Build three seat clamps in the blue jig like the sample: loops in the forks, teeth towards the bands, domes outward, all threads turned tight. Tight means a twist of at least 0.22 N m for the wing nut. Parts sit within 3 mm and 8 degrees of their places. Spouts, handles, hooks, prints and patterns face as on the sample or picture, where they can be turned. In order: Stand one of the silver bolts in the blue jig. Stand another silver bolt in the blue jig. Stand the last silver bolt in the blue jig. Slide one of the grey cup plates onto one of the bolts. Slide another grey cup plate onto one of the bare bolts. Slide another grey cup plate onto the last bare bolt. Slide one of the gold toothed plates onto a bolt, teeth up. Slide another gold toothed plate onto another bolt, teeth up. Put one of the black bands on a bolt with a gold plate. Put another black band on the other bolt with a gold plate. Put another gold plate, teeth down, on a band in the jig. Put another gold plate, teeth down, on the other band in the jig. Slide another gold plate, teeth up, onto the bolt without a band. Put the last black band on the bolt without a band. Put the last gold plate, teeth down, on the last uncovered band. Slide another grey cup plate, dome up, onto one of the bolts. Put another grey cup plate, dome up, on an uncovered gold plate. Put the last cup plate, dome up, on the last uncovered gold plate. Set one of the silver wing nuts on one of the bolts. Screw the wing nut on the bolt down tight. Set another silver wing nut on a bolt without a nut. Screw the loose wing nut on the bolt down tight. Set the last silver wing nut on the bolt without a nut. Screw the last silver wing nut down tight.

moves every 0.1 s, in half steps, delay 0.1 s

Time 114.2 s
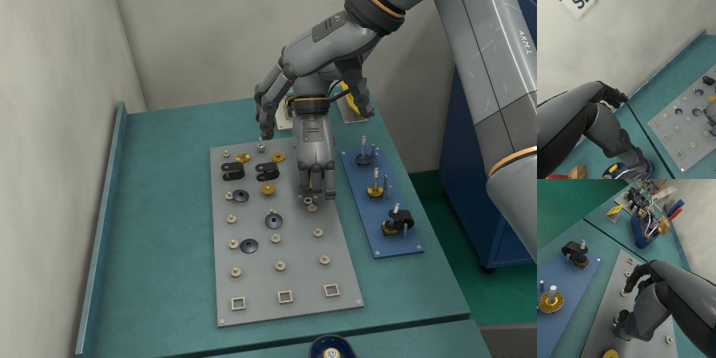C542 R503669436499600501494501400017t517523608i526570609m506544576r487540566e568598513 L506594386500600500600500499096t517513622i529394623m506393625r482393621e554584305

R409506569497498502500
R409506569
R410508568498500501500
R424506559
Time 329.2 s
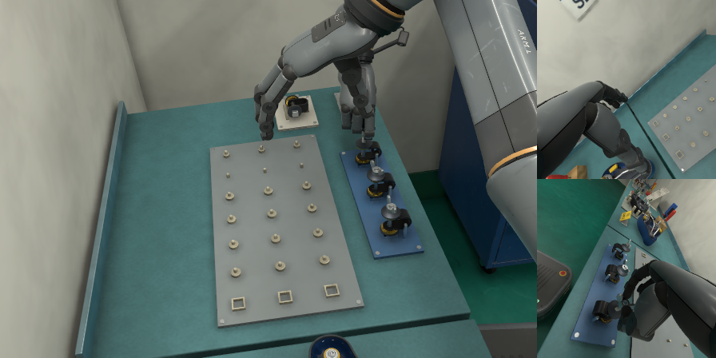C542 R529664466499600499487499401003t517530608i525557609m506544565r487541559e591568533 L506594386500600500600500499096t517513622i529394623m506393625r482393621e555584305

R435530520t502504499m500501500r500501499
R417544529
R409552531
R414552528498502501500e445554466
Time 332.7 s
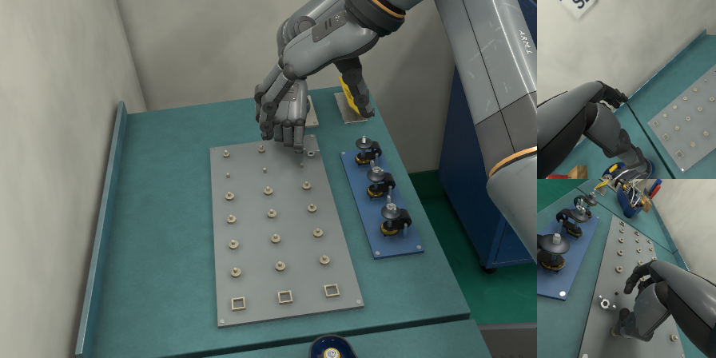C542 R496676475498600498476498403014t518525608i526567609m506544575r487540567e574586523 L505594386500600500600500499096t517513622i529394623m506393625r482393621e554584305

hold
hold
hold
R515508498
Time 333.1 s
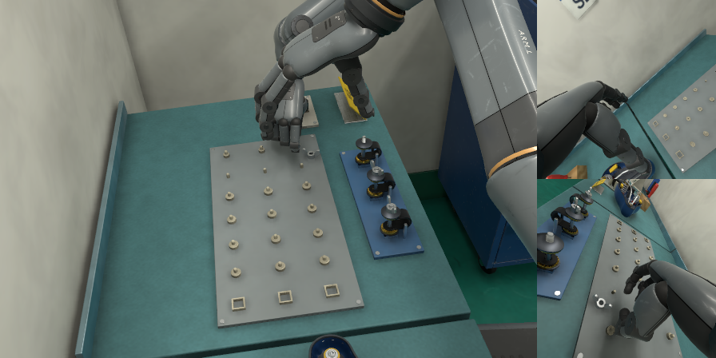C542 R496676475498600498476498403014t518525608i526567609m506544575r487540567e574586522 L506594386500600500600500499096t517513622i529394623m506393625r482393621e554584305

R528518499500498500500
R535526499502496499500
R532530499
R521530499500498500500
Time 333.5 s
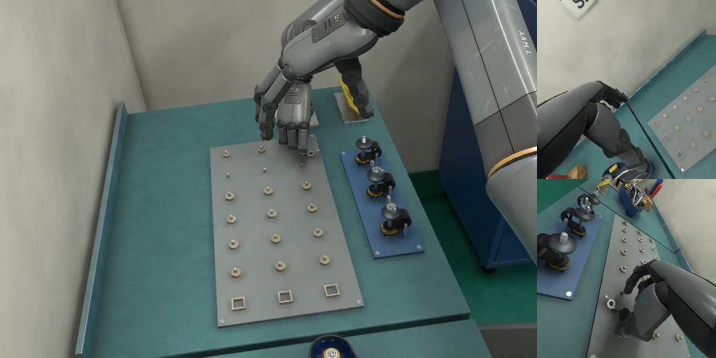C542 R501680475499600499478499403014t518525608i526567609m506544575r487540567e577587524 L505594386500600500600500499096t517513622i529394623m506393625r482393621e554584305

R507526500e497508495
R500514500
hold
hold
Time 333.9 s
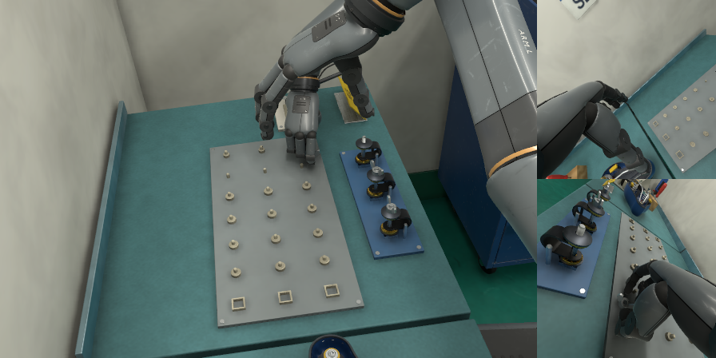C542 R503684475499600499478499402014t518525608i526567609m506544575r487540567e576588523 L505594386500600500600500499096t517513622i529394623m506393625r482393621e555584305

hold
hold
R500500500t500503500i500497500
Rt500505500i500495500
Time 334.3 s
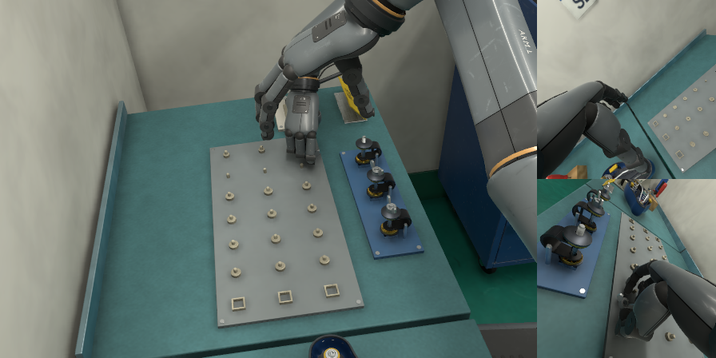C542 R503684475499600499478499402013t518525608i526567609m506544575r487540567e576588523 L506594386500600500600500499096t517513622i529394623m506393625r482393621e555584305

Ri499495500
Ri499495500
Rt499502500i499495500
Ri499495500
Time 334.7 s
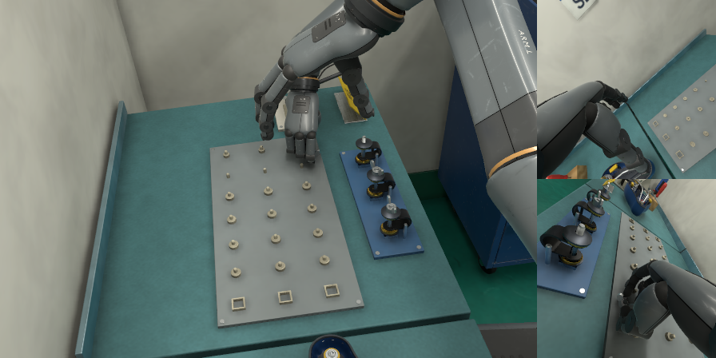C542 R503684475499600499478499402005t518530608i525559609m506544575r487540567e576588523 L505594386500600500600500499096t517513622i529394623m506393625r482393621e555584305

Rt500502500i500495500
Rt500499499i500499499
Rt501502498i500498498m500500498r500500499
Rt501503498i500497497m500500497r500500497
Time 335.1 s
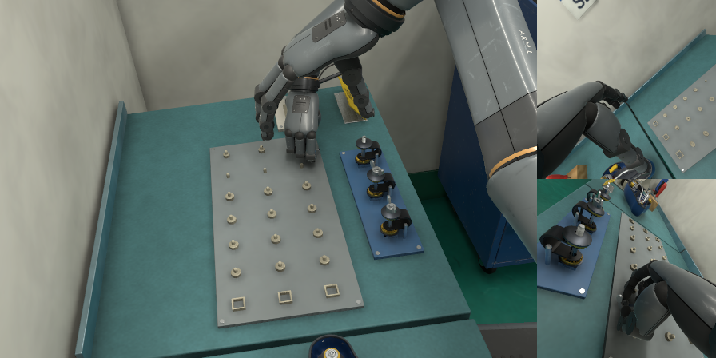C542 R503684475499600499478499402004t517530607i525557609m506544574r487540566e576588523 L505594386500600500600500499096t517513622i529394623m506393625r482393621e555584305

Rt501504498i500496498m500500497
Rm500500497r500500497
Rm500500497r500500497
Rm500500497r500500497
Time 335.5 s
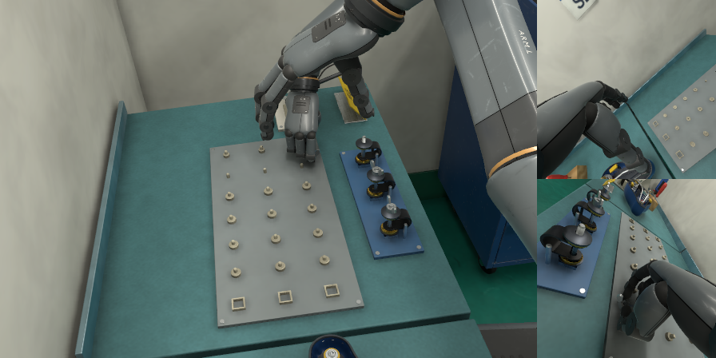C542 R503684475499600499478499402004t517530607i525557609m506544571r487540563e576588523 L505594386500600500600500499096t517513622i529394623m506393625r482393621e555584305

Rm500500497r500500497
R500496500
R500482500t500504499m500500497r500501498
R505464497
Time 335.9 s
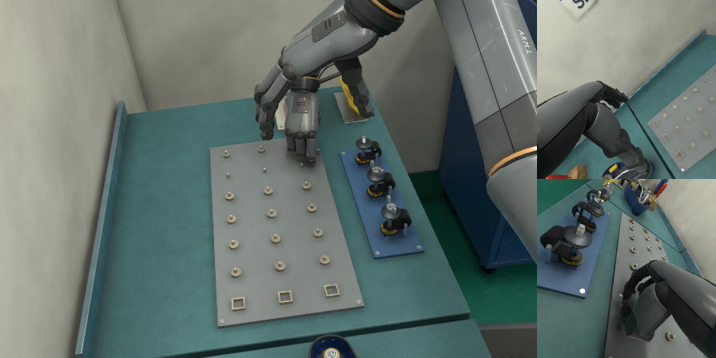C542 R503683475499600499478499402004t517530607i525557609m506544567r487541559e577587524 L505594386500600500600500499096t517513622i529394623m506393625r482393621e555584305

R525448487500496500500
R548440475500492500500
R568438465500490500500
R574440460500490500500
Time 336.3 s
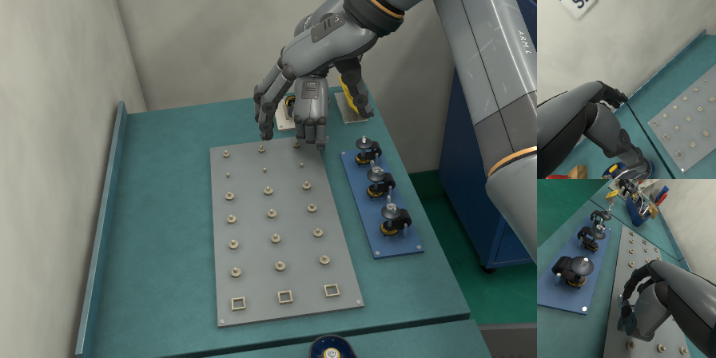C542 R512671470498600499483499402004t517530607i525557609m506544565r487541559e583578529 L505594386500600500600500499096t517513622i529394623m506393625r482393621e555584305

R564450467499492498500
R546466476
R522484486499498498500
R507496496
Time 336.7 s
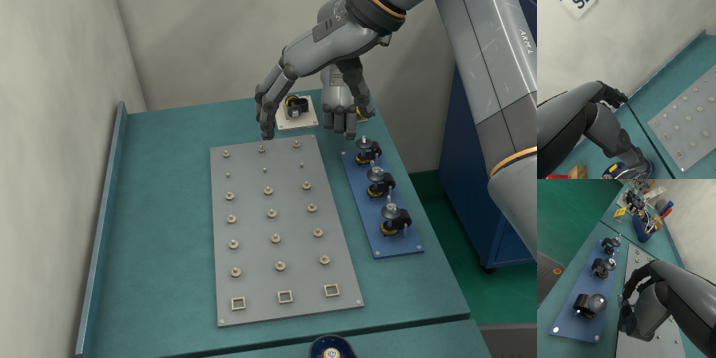C542 R522663465498600499486499401004t517530607i525557609m506544565r487541559e588571531 L506594386500600500600500499096t517513622i529394623m506393625r482393621e555584305

hold
hold
R517502504
R535504507
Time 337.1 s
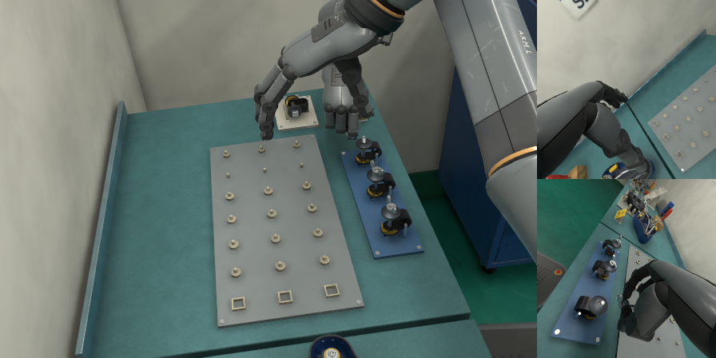C542 R523663465499600499487499401004t517530607i525557609m506544565r487541559e588571532 L505594386500600500600500499096t517513622i529394623m506393625r482393621e555584305

R542508507
R535512507
R519510504
R506508499e497498499
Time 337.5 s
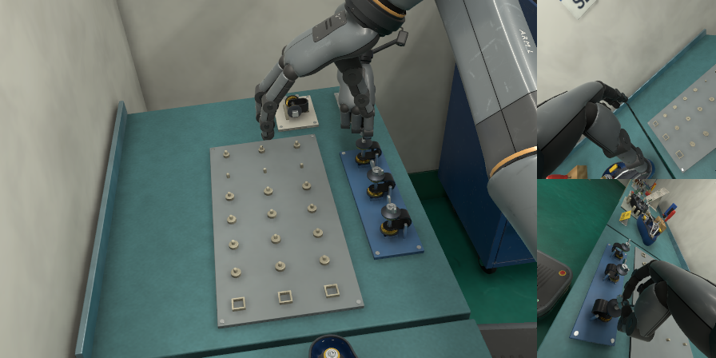C542 R530665466499600499487499401004t517530607i525557609m506544565r487541559e592568533 L506594386500600500600500499096t517513622i529394623m506393625r482393621e555584305

R498506497e492498498
R496504498
R499504498
R499504498
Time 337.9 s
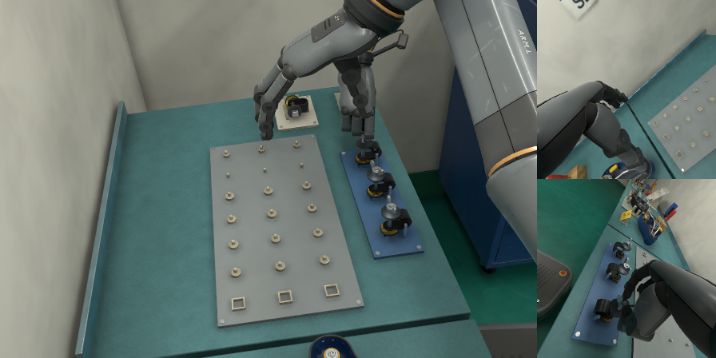C542 R530667466499600499487499401004t517530607i525557609m506544565r487541559e591569533 L505594386500600500600500499096t517513622i529394623m506393625r482393621e555584305

R500506500
R500506500
R500504500
hold
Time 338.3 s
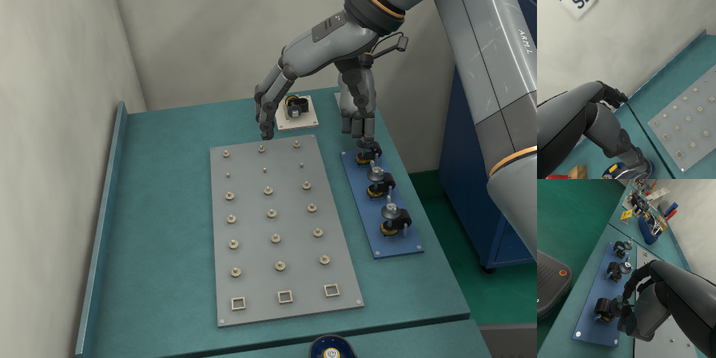C542 R530668466499600499487499401004t517530607i525557609m506544565r487541559e591569532 L505594386500600500600500499096t517513622i529394623m506393625r482393621e555584305

hold
hold
R500502500
R500504500
R500504500500504500500
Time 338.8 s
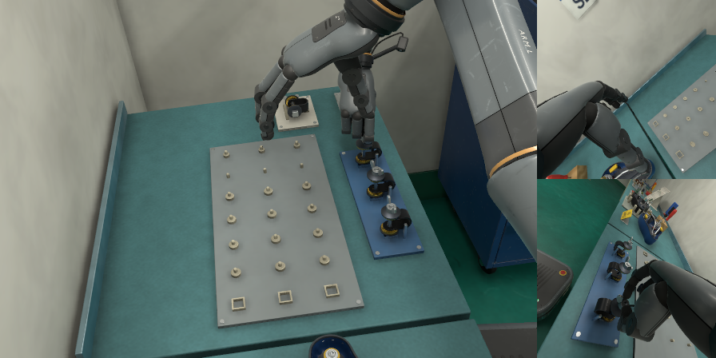C542 R530668466499600499487499401004t517530607i525557609m506544565r487541559e591570532 L505594386500600500600500499096t517513622i529394623m506393625r482393621e555584305

R499502503500522500500
R500502504500544500500
R501502502500556500500
R501502502500556500500
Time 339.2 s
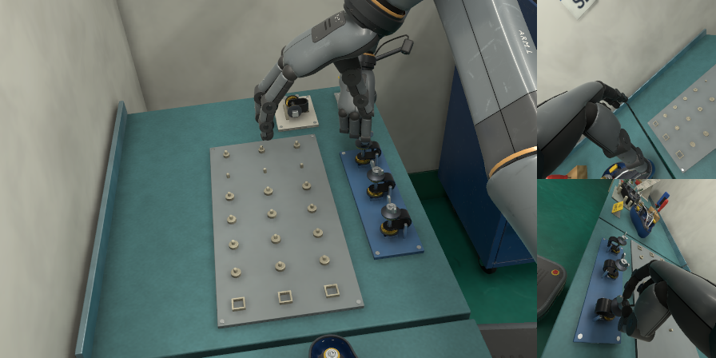C542 R529668466499600499466499406004t516530607i525557609m506544565r487541559e594567533 L505594386500600500600500499096t517513622i529394623m506393625r482393621e555584305

R502502499499552498500e545524507 Le498500501
R502502499497550499500
R502502499498554501500t503504499i500495498r500501499
R502502499500566500500
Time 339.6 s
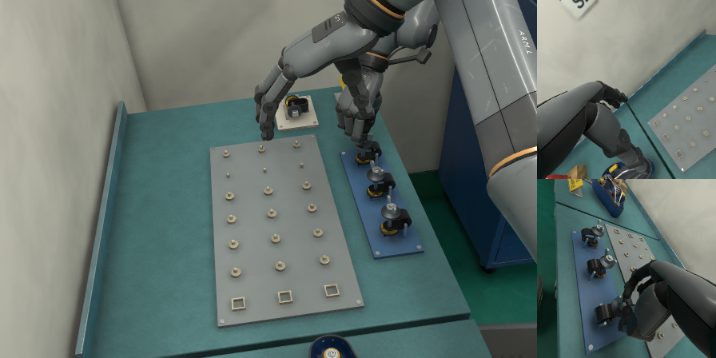C542 R530668466500600499433499426004t516531607i525557609m506544565r487541558e604574535 L505594386500600500600500499096t517513622i529394623m506393625r482393621e554584305

R501502502500580500500
R500502504500590500500
R500502504501594502500
R500502504501596502500
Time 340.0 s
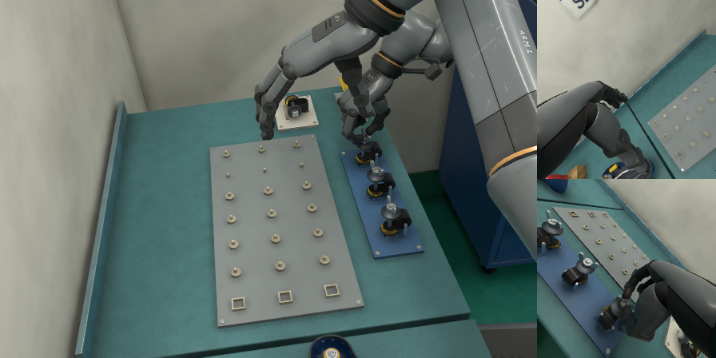C542 R530668467500600498403499475004t517530608i525557609m506544565r487542558e620595529 L506594386500600500600500499096t517513622i529394623m506393625r482393621e554584305

R502502503502596499500
R501500502502566499500
R502500499502528499500
hold
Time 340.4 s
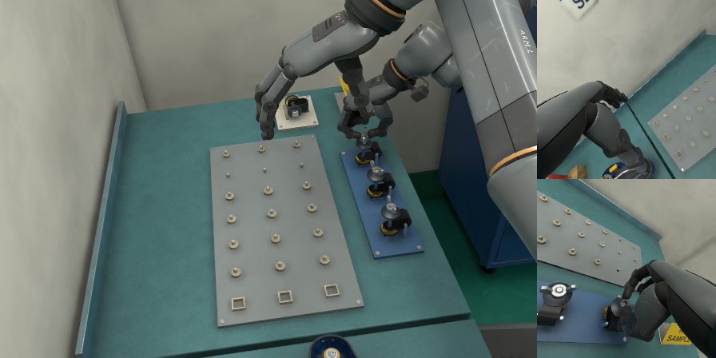C542 R530668467499600498404499529004t517530608i525557609m506544565r487542558e625612519 L505594386500600500600500499096t517513622i529394623m506393625r482393621e554584305

hold
hold
Rt502503499i500497498
Rt500501500i500499500
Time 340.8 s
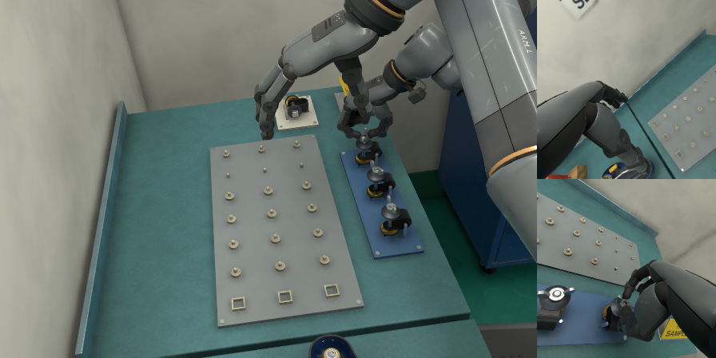C542 R530668467499600499405499530004t517530608i525557609m506544565r487542558e624612518 L506594386500600500600500499096t517513622i529394623m506393625r482393621e554584305

Rt500499500i500501500
Rt500498500i500502500
Rt500497500i500503500
Rt500496500i500506500m500500502r500499501
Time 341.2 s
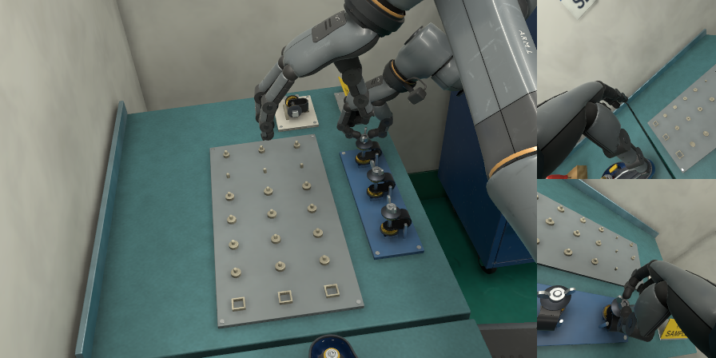C542 R530668467499600499405500530006t517529608i525558609m506544565r487542558e624612518 L505594386500600500600500499096t517513622i529394623m506393625r482393621e554584305

Rt500499500m500500505r500499505
Rt500501500m500500506r500499505
Rm500500506r500499506
Rm500500504r500499504
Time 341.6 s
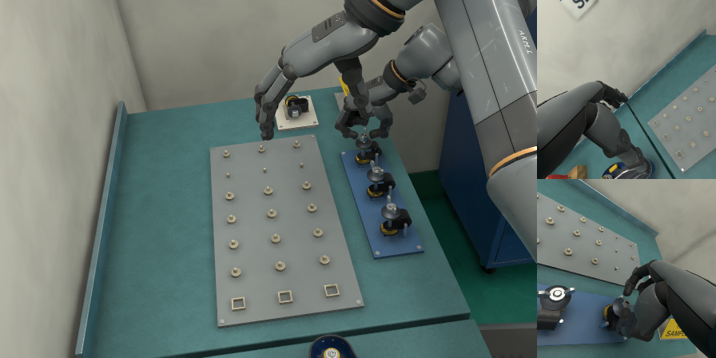C542 R530668467499600499405499530009t517528608i525563609m506544571r487541562e624612518 L505594386500600500600500499096t517513622i529394623m506393625r482393621e554584305

R500496500500490500500m500500503r500500503
R499482503500448500500r500500502e492428552
R499472503501404502500t501501500e474364582
R501478497498382501500e447338578
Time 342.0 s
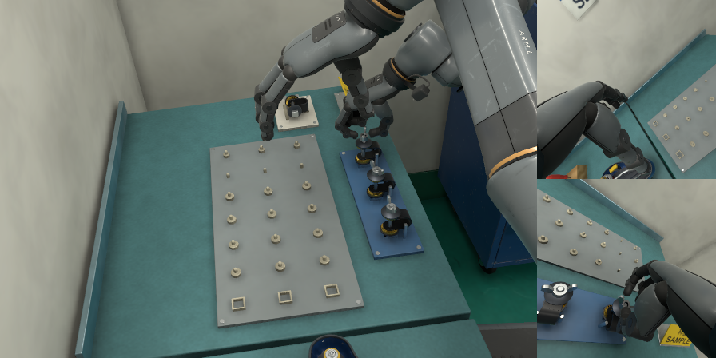C542 R530667467499600499401499515009t517528608i525563609m506544574r487540566e624606523 L505594386500600500600500499096t517513622i529394623m506393625r482393621e554584305

R500490496498386501500e422344553
R496496500498412501500e423380527
R495496503498436501500
R498498501498446501500
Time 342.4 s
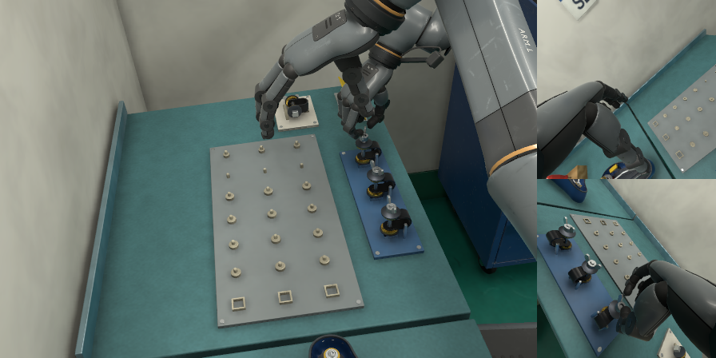C542 R530664467499600499422499437008t518529608i525564609m506544575r487540567e607573535 L505594386500600500600500499096t517513622i529394623m506393625r482393621e555584305

R500498500500448500500
R499500503500450500500
R500500500500448500500
R501500497500446500500
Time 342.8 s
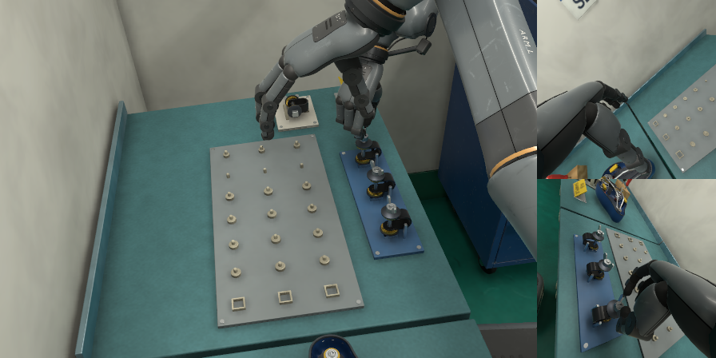C542 R529664467498600499451498413008t518529608i525564609m506544575r487540567e597565534 L506594386500600500600500499096t517513622i529394623m506393625r482393621e555584305

R501498494499444498500
R502498496499438498500
R501500494500416500500
R501502494501394502500
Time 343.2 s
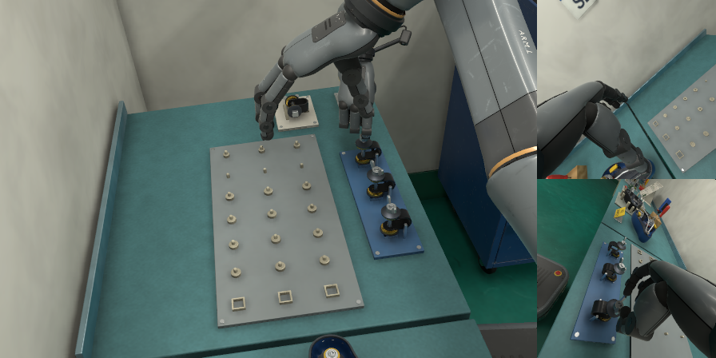C542 R530664466499600499494499400008t518529608i525564609m506544575r487540567e590571532 L506594386500600500600500498096t517513622i529394623m506393625r482393621e554584305

R501508494500382500500
R501516497502402499500
R502520499502488499500
R501518502502574499500e538480519
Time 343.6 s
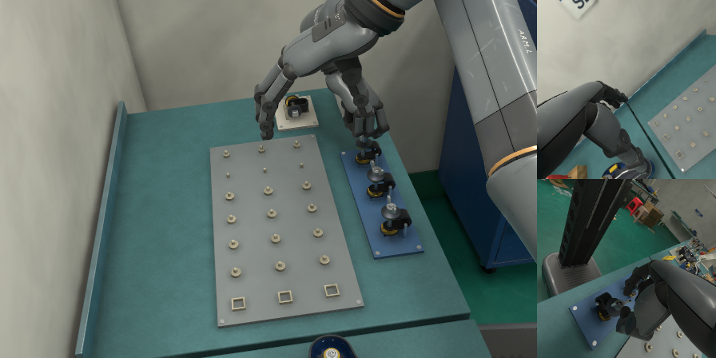C542 R529666465499600498560499420008t518529608i525564609m506544575r487540567e580580527 L505594386500600500600500499096t517513622i529394623m506393625r482393621e555584305

R504510507501612497500e562452532
R503504508499614498500
R500502504500592500500
R500500500500570500500
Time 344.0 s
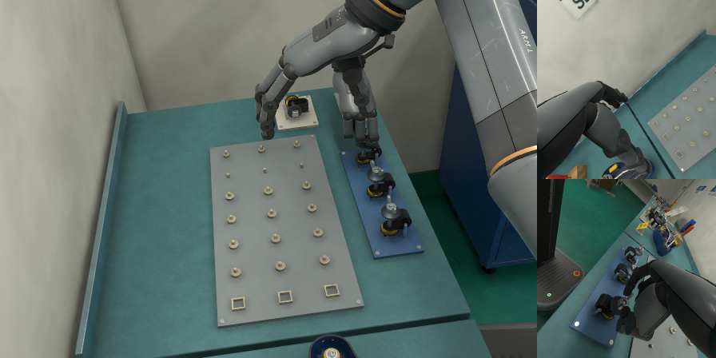C542 R530668467499600499490499401008t517529608i525564609m506544575r487540567e592571533 L506593386500600500600500498096t517513622i529394623m506393625r482393621e554584305

R500500500500558500500
R501500502498556501500
R503500501498554501500e546518506 Le500502500
R504500500498554501500i500500499
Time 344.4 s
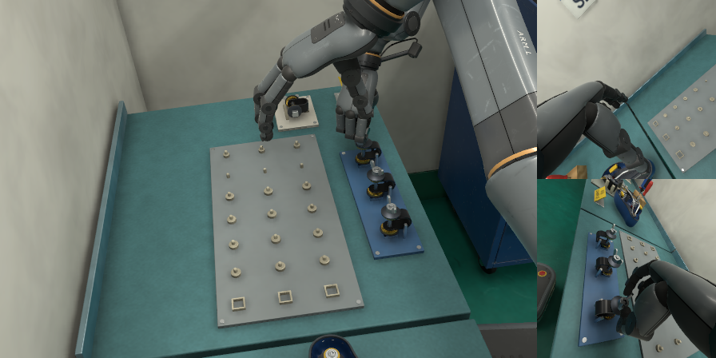C542 R529668467500600500449499414008t517529608i525564609m506544575r487540567e599570534 L505594386500600500600500499096t517513622i529394623m506393625r482393621e555584305

R503500498498556501500
R502500499498556501500
R502502499500568500500
R500500500500592500500
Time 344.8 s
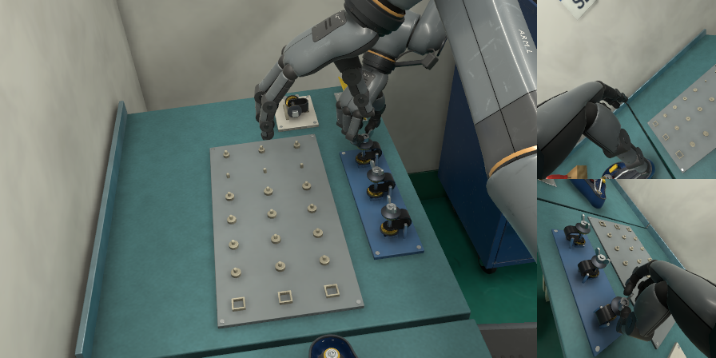C542 R530668467500600499419499441009t517529608i526564608m506544575r487540567e612582534 L505594386500600500600500499096t517513622i529394623m506393625r482393621e555584305

R502500503500612500500
R504500507503620501500i500501500
R503496505503578501500t500500499
R498494501503486501500
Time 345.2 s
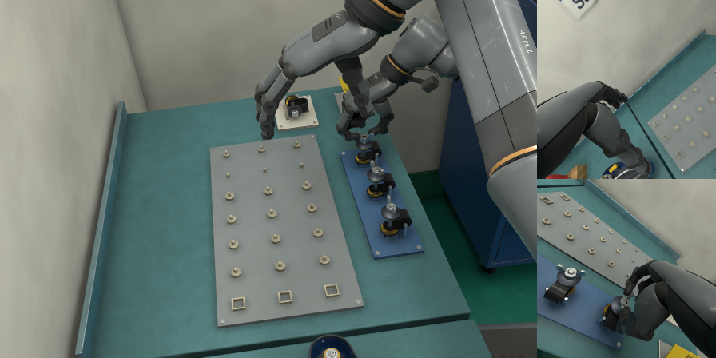C542 R531668467499600498401499515009t517529608i526564608m506544575r487540567e627609520 L506594386500600500600500498096t517513622i529394623m506393625r482393621e554584305

R494494499503412501500
R496492498500384500500t501501500i500499500e427348579
R499490498498394501500t501504499i500497499m500500498r500500497e410348559
R498490501498420501500m500500497e418380530
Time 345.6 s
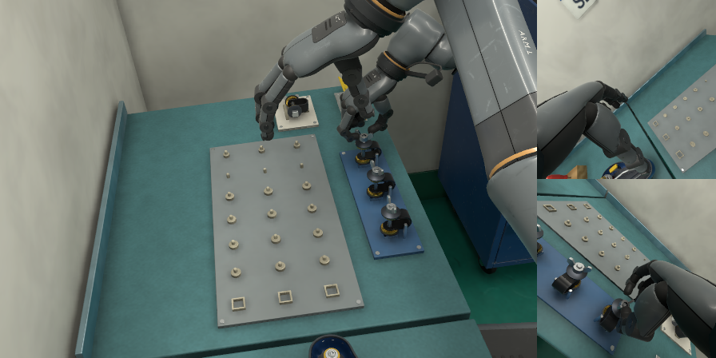C542 R530667467499600499410499457008t517529607i526564608m506544575r487540567e614583533 L506594386500600500600500498096t517513622i529394623m506393625r482393621e555584305

R498492501500438500500t500499501i500500501m500500501r500500501e431416510
R498492501500446500500
R498494504500448500500
R498496504500448500500
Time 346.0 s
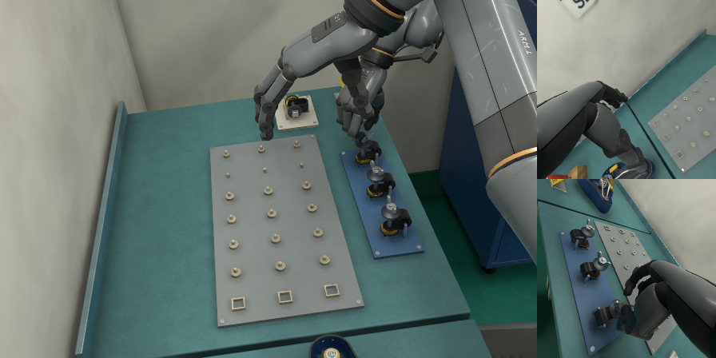C542 R530665466499600499438499421007t518530608i525563609m506544575r487540567e601568534 L505594385500600500600500499096t517513622i529394623m506393625r482393621e555584305

R500496500500448500500
R502494496499446498500
R501494494499444498500
R500494493500430500500
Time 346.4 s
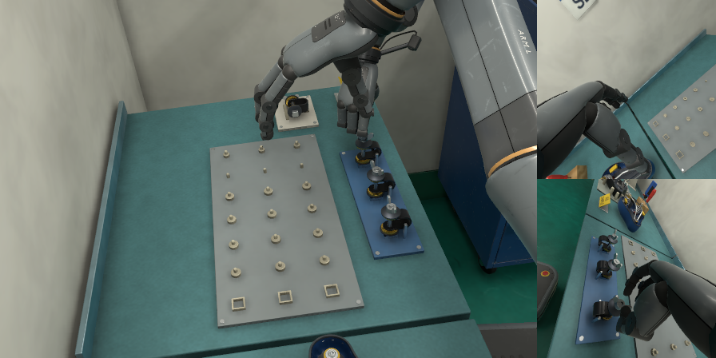C542 R529665467499600499473499404008t518529608i525563609m506544575r487540567e594567533 L505594386500600500600500499096t517513622i529394623m506393625r482393621e554584305

R500496496500406500500
R501498497500390500500
R501500494500382500500
R502500496501380502500e425544460
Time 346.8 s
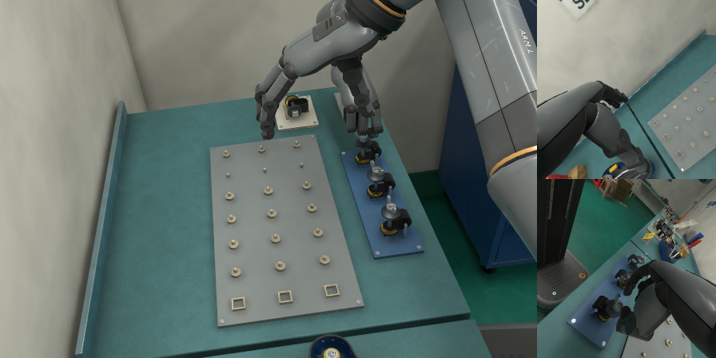C542 R530664466498600498541499409008t518529608i525563609m506544575r487540567e582578529 L505594386500600500600500499096t517513622i529394623m506393625r482393621e554584305

R503500498503380501500
R504500500503382501500e432522455
R504502500503382501500e437510457
R503506501504382502500
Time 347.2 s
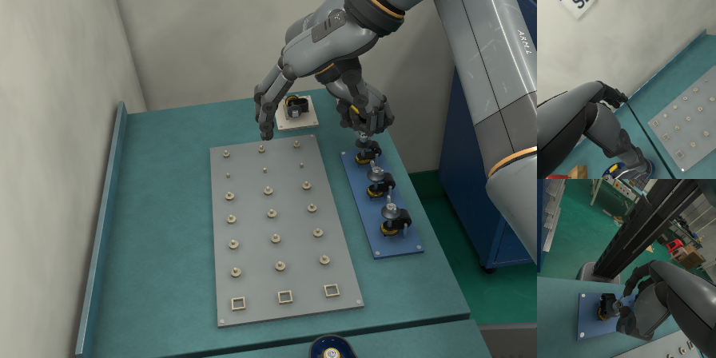C542 R530664465499600498593500463008t518529608i525563609m506544575r487540567e571583522 L505594386500600500600500499096t517513622i529394623m506393625r482393621e555584305

R503512501504382502500
R503518501503432501500
R500520500502526499500e502506499
R498518501500594500500
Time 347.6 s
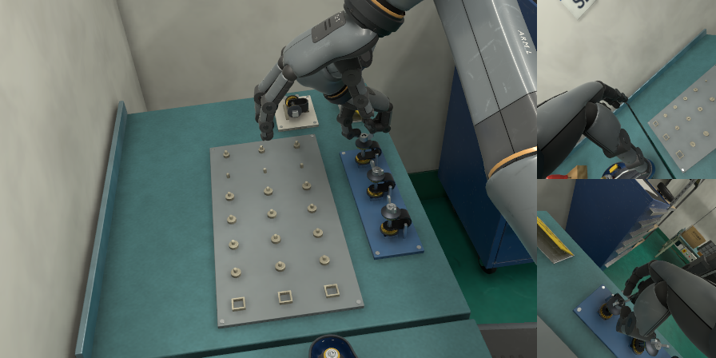C542 R531666465499600498594501535008t518529608i525563609m506544575r487540567e563585515 L505594386500600500600500499096t517513622i529394623m506393625r482393621e555584305

R497508502500616500500
R497502502500618500500
R496500500499620498500
R497500502499620498500
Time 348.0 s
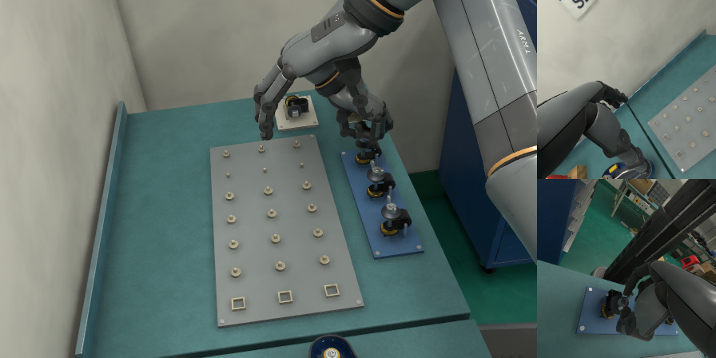C542 R530668465498600499587501451008t517529608i525564609m506544575r487540567e574584523 L505594386500600500600500498096t517513622i529394623m506393625r482393621e555584305

R498500504499620498500
R498500504499620498500
R499500506499620498500
R500500504500606500500i500501499
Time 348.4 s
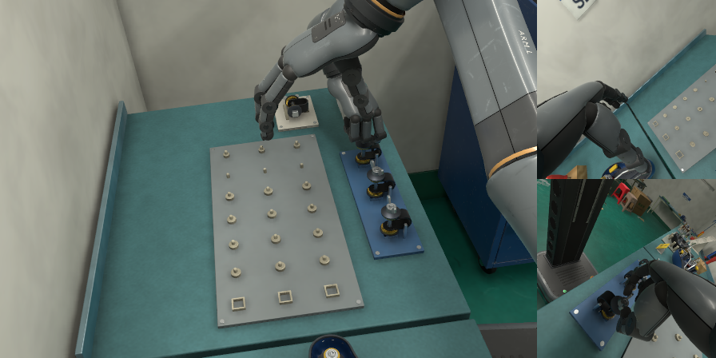C542 R529668466499600499519499402008t517529608i525564609m506544575r487540567e589576531 L505594386500600500600500498096t517513622i529394623m506393625r482393621e555584305

R501500502500582500500
R500500500498564501500
R501500502498558501500t500500499
R502500499498556501500
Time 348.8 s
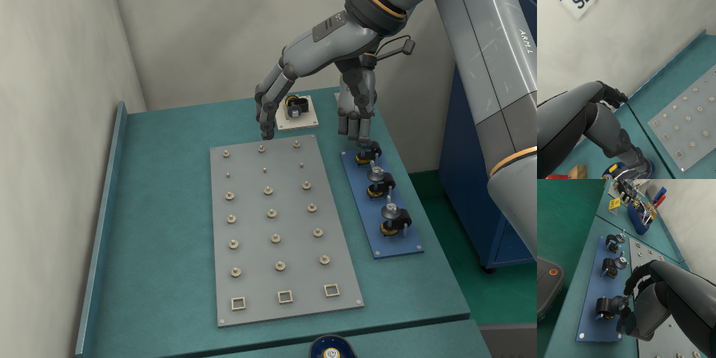C542 R529668467499600500462499408009t517529608i526565608m506544575r487540567e597570534 L505594386500600500600500499096t517513622i529394623m506393625r482393621e555584305

R503500498498554501500i500499501e554528507
R503500498498554501500
R503500498500556500500
R502500499500562500500
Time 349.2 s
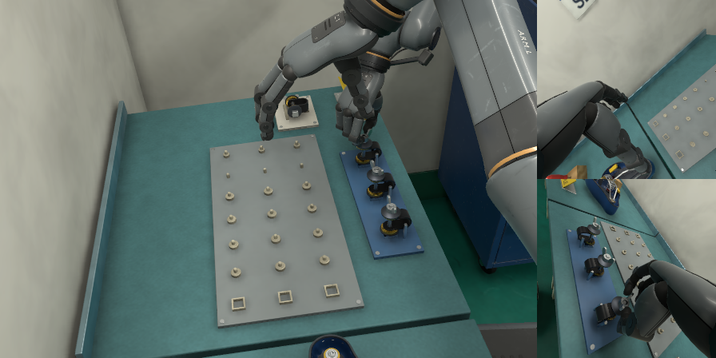C542 R530669467499600499429499430009t517528607i526564609m506544575r487540567e608578534 L505594386500600500600500499096t517513622i529394623m506393625r482393621e555584305

R500500500500582500500t501501500
R502500503500606500500
R504500507500618500500
R503498505502614499500t502501501e548636404
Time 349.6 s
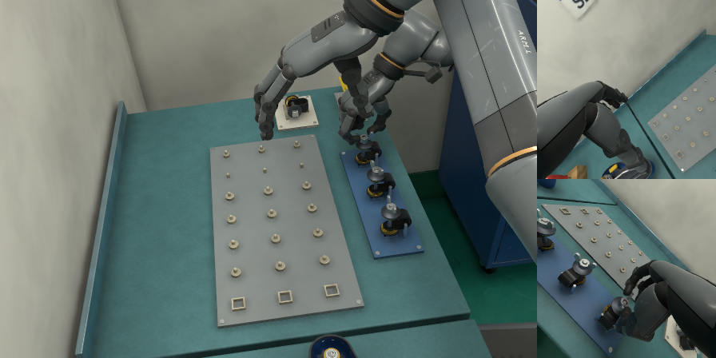C542 R530669467499600498403499476009t517528607i525564609m506544575r487540567e622596528 L505594386500600500600500499096t517513622i529394623m506393625r482393621e555584305

R503498501502572499500
R499500498502528499500
Ri500500499
hold
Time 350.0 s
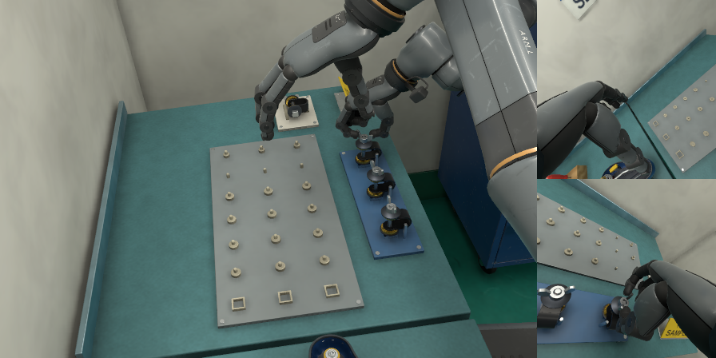C542 R531668467499600498405499530009t518529608i525564609m506544575r487540567e628614515 L505594385500600500600500499096t517513622i529394623m506393625r482393621e555584305

Rt500501499
hold
R500500500500490500500i500499500
R497496499501448502500
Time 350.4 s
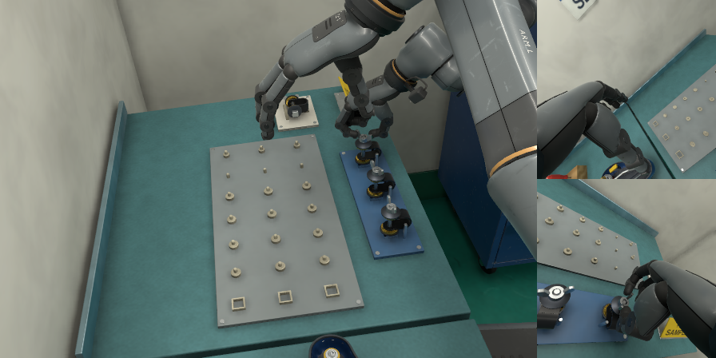C542 R531668467499600498405500530008t518529608i526564609m506544575r487540567e628615515 L506594386500600500600500499096t517513622i529394623m506393625r482393621e555584305

R497492499501404502500e469386586
R498490497500384500500t500499500e435348595
R496488498498386501500e409340573
R496490500498410501500
